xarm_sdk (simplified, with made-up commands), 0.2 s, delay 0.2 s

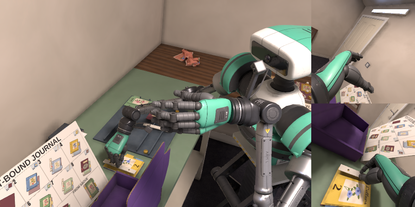R 547 -194 50, 0 3 -100, 76 65 3, 0, tips 14 38 125, 17 53 126, 6 45 62, -10 43 56, -22 42 51. L 500 179 610, 73 -67 -11, -68 -70 -22, 96, tips 15 12 123, 21 -106 124, 4 -106 125, -13 -107 122, -28 -104 102. Base. Camera 708 705 979, -27 -79 -56, -96 28 6
right.set_servo_cartesian([546.6, -194.4, 49.9, 178.5, -1.3, 131.0])
right.set_gripper_position(0)
right.move_thumb(14.2, 37.8, 124.7)
right.move_index(16.6, 53.4, 126.0)
right.move_middle(6.3, 45.4, 62.4)
right.move_ring(-10.1, 43.3, 55.6)
right.move_little(-22.0, 41.9, 50.7)
left.set_servo_cartesian([499.7, 178.9, 609.6, -115.6, -75.6, -107.7])
left.set_gripper_position(850)
left.move_thumb(15.1, 12.0, 123.1)
left.move_index(21.1, -105.6, 124.2)
left.move_middle(4.0, -106.2, 125.3)
left.move_ring(-12.6, -106.9, 121.5)
left.move_little(-28.1, -104.4, 102.2)
base.move(0.0, 0.0, 0.0)

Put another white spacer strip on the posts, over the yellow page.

right.set_servo_cartesian([546.9, -193.9, 34.7, 178.5, -1.3, 130.9])
right.move_thumb(15.8, 50.8, 120.5)
right.move_index(18.1, 41.0, 121.3)
right.move_middle(6.4, 44.7, 63.2)
right.move_ring(-10.2, 43.5, 55.4)
right.move_little(-21.6, 41.9, 50.7)
left.set_servo_cartesian([499.7, 178.9, 609.7, -115.5, -75.6, -107.8])
